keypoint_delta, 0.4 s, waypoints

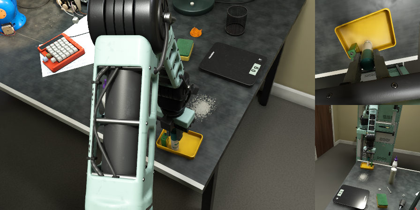R -13 803 534, 0 100 0, 85 0 -52, 23. Camera 885, -6 78 63, 100 8 0

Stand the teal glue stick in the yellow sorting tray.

R500501499482500512518500490
